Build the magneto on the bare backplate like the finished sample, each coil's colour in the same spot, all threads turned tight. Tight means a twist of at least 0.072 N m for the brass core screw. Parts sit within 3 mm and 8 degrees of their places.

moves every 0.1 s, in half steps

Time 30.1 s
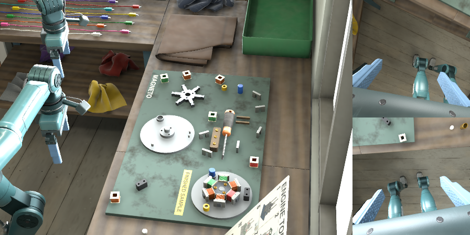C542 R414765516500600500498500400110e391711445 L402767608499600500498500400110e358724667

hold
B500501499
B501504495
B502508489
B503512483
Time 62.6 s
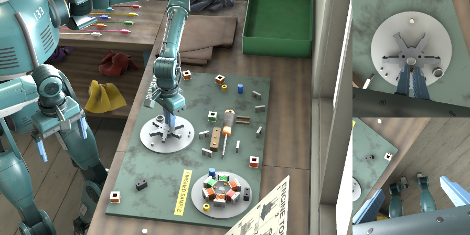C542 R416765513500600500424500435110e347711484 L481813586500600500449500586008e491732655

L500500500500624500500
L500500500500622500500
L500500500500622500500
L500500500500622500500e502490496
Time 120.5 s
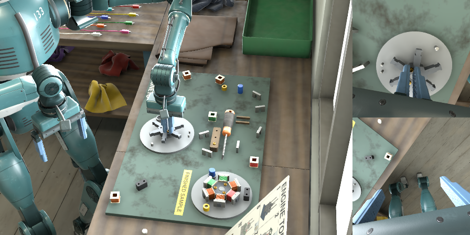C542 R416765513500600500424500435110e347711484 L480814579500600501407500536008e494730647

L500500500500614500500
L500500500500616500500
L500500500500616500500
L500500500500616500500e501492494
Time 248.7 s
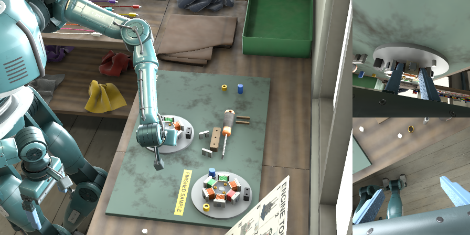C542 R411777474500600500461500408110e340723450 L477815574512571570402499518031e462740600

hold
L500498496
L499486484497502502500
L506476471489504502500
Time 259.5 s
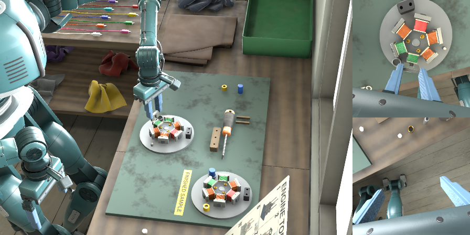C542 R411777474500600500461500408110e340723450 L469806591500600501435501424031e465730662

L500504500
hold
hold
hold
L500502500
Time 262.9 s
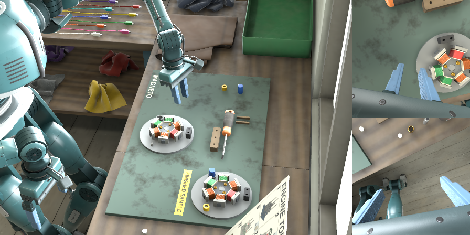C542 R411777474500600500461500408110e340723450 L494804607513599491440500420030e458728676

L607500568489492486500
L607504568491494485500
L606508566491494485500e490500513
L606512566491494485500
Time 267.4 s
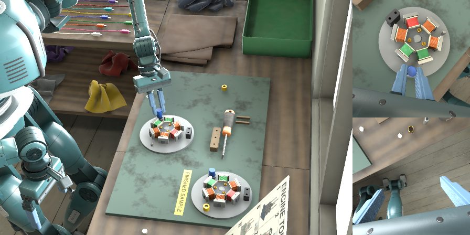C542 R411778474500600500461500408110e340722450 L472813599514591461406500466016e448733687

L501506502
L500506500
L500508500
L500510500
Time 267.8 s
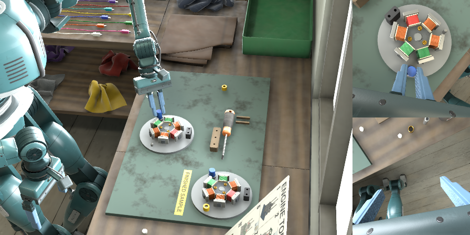C542 R411778474500600500461500408110e340722450 L472814599514591461406500466017e448734687

L500512500
L500512500
hold
hold
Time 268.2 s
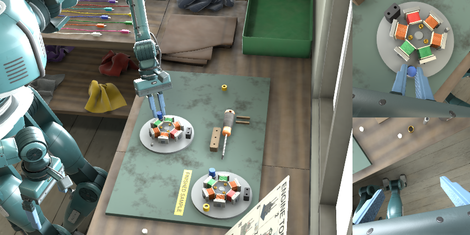C542 R411778474500600500461500408110e340722450 L473816599514591461406500466016e449734686

L500502500500500500510
L500502500500500500508
hold
hold
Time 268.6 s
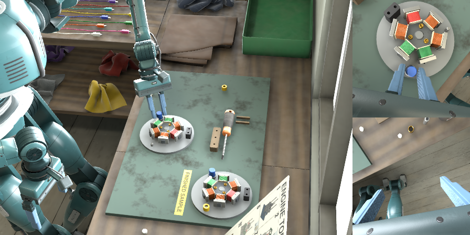C542 R411778474500600500461500408110e340722450 L473816599514591461406500466024e449735686

L500496500
L497480507
L500464519503500501500
L529458539509496504500
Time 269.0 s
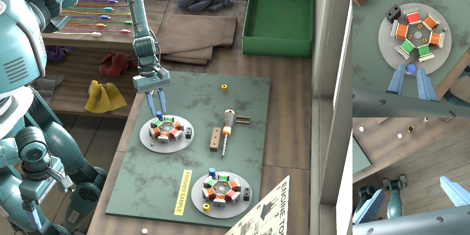C542 R411778474500600500461500408110e340722450 L472813601514591461406500466024e447733689

L561462557516494507505
L587474566519492507500
L601484569521492508500
L607494568521492508500e528488473
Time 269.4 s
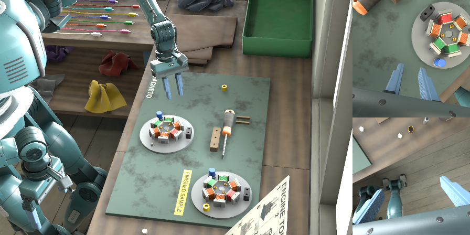C542 R411777474500600500461500408110e340722450 L488807614511596473408500461029e446730689

L611498566521492508500
L610504564521492508500
L607508563521492508500
L602514562520492506500
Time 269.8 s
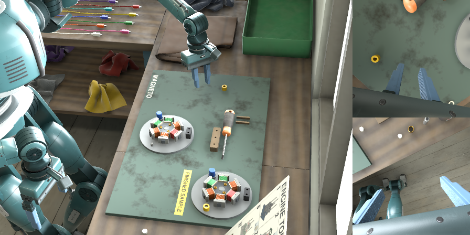C542 R411778474500600500461500408110e340722450 L511807627505599488410499456029e455729680

L591520557519492507500
L569528544516494507500
L546530528512496504500
L523522514508498502500
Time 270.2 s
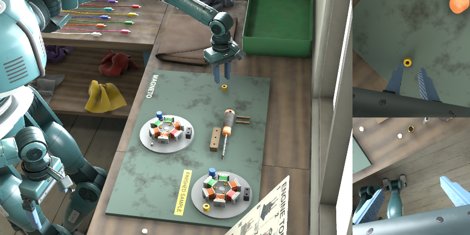C542 R411778474500600500461500408110e340722450 L526812636500600498412499452029e462733668

hold
hold
L500502500
hold
hold
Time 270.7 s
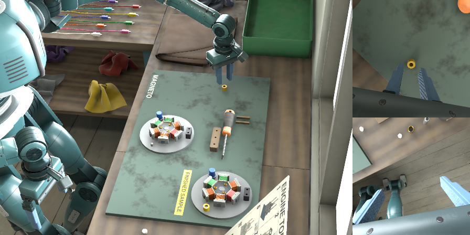C542 R411777474500600500461500408110e340722450 L527813636500600500412500452029e463734666

L500516500
L500534500
L500540500e507512484
L500534500498500501470
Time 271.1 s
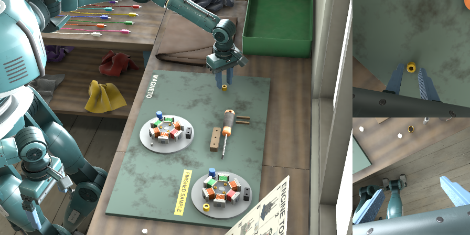C542 R411778474500600500461500408110e340722450 L527818636500600500412500452029e463736664

L500520500
hold
hold
hold
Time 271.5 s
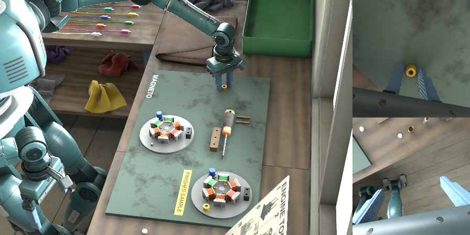C542 R411777474500600500461500408110e340722450 L527821636499600499412499452029e464737663

hold
hold
hold
L499496498
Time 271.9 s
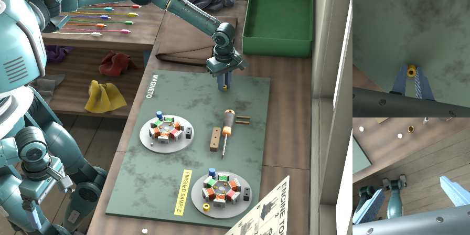C542 R411777474500600500461500408110e340722450 L527821636500600499412499452017e463737663

L495480496500504500500
L487462487500512500500
L468450463500524500500
L445448437500536500500
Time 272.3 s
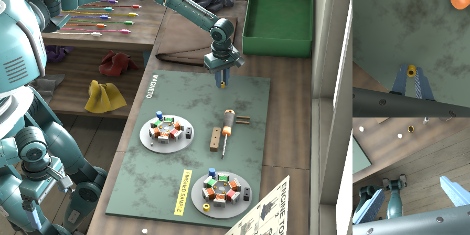C542 R411777474500600500461500408110e340722450 L524814633500600499408499460017e462733667

L429452419500542500500
L422460412500544500500e498474508
L416468406501544502500e504476495
L414474405501544502500
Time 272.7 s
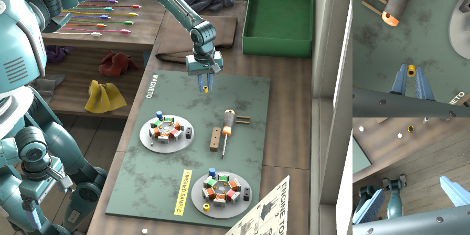C542 R411778474500600500461500408110e340723450 L508805615501600500400501490017e462728669

L413478404498544501500
L415482404498546501500
L414490402498546501500
L414496402500546500500e524492440
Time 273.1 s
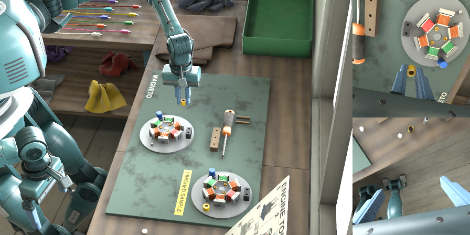C542 R411777474500600500461500408110e340723450 L490802595500600500403501523017e465727663

L413504404500544500500
L414512405500546500500
L421530413498546501500
L434544428498540501500
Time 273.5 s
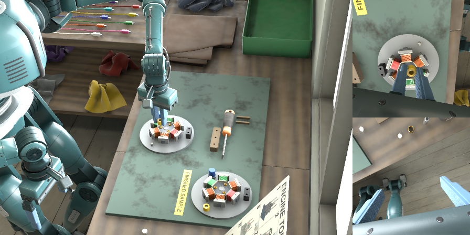C542 R411778474500600500461500408110e340722450 L472804576501600500416501554017e469728648

L458552455498528501500
L481552481500514500500
L495534496500506500500
L500514500
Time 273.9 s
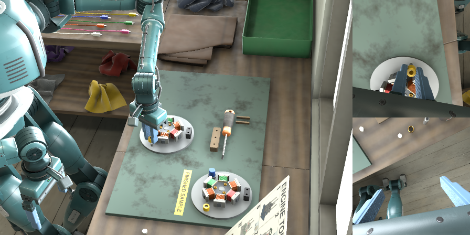C542 R411778474500600500461500408110e340722450 L467814570500600500424500565017e470734640

hold
hold
hold
L501504502
L500508500501500502500
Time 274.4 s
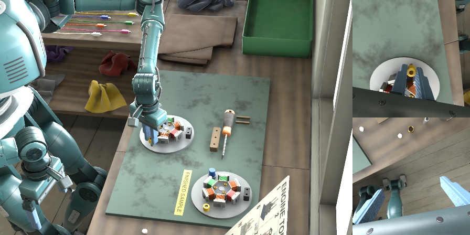C542 R411777474500600500461500408110e340722450 L467815570500600500424500565017e470734640

L500508500
L500506500
L500506500
L500508500
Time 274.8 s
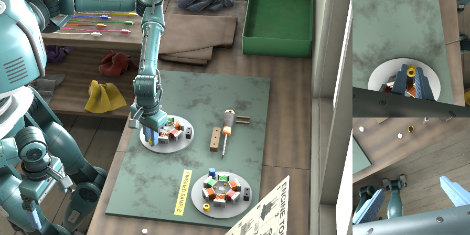C542 R411777474500600500461500408110e340722450 L467816570500600500424500565017e470735640

L500510500e501496497
L500510500
L500510500
L500510500
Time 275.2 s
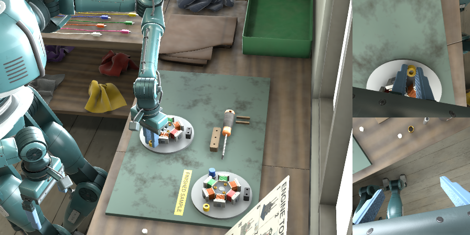C542 R411778474500600500461500408110e340722450 L467818570500600500424500565017e470735639

L500506500
hold
hold
L500502500500500500510
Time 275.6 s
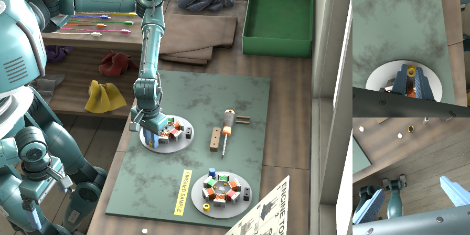C542 R411778474500600500461500408110e340722450 L467819570500600500424500565017e470735639

L500502500500500500508
L500500500
hold
L500490500
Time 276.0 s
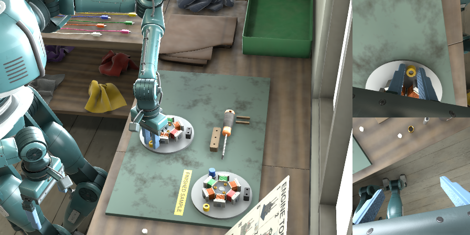C542 R411778474500600500461500408110e340722450 L467819570500600500424500565025e470735639

L500474500
L502454508
L505438523
L508428547500500500540
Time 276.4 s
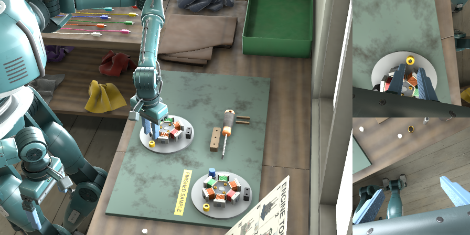C542 R411778474500600500461500408110e340722450 L468809573500600500424500565025e470731643

L510426569500500500540
L512430584500502500540
L512434589500502500540e469462594
L511442587500502500535e464468586
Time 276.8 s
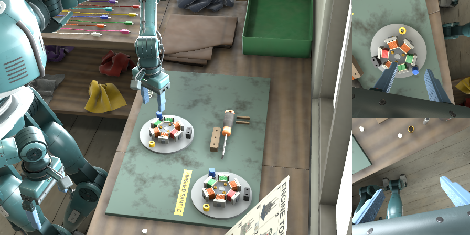C542 R411778474500600500461500408110e340722450 L470794591500600499424501566059e465723661

L510450581
L509460567
L508470547502500499500
L503484528
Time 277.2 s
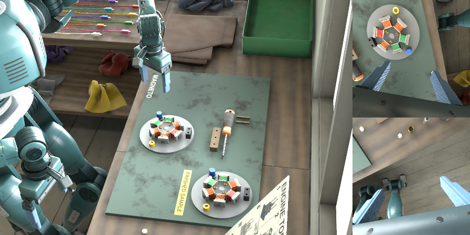C542 R411777474500600500461500408110e340723450 L471786603501600499425501566080e458720675

L503494512
hold
L500500500
hold
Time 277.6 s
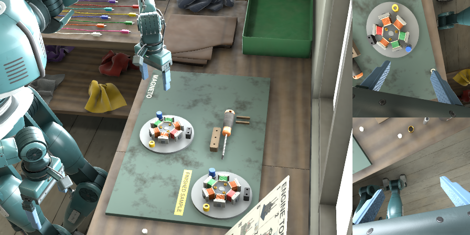C542 R411777474500600500461500408110e340723450 L471786604500600500425501566080e457720677

hold
hold
hold
hold
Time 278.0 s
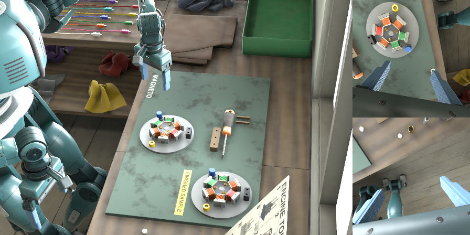C542 R411777474500600500461500408110e340723450 L471786604501600500425500566080e457720677

hold
hold
hold
hold
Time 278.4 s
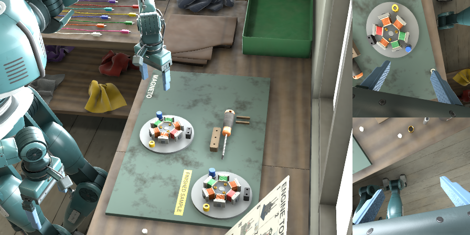C542 R411777474500600500461500408110e340723450 L471786604501600500425500566080e457720677

done
